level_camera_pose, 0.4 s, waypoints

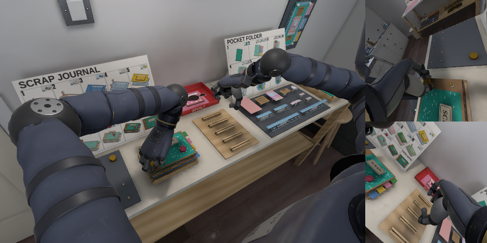R 172 426 542, 0 100 0, -71 1 70, 24, tips 17 20 106, 17 74 108, 7 44 74, -10 40 66, -22 39 60. L -65 520 351, 0 100 -1, 47 1 88, 14, tips 20 -31 124, 24 -57 125, 7 -62 125, -10 -43 56, -22 -42 51. Base. Camera 598, 4 69 72, 100 -6 0
R543607385500600500429501570024t500500500i500500500m500500500r500500500l500500500 L484630338500600499547501588014t500500500i500500500m500500500r500500500l500500500 B500500500

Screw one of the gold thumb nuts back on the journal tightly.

R543607385500600500429500570024l501500500 L484630337500600499539501592016t500502500i500497500m500498500l501500501
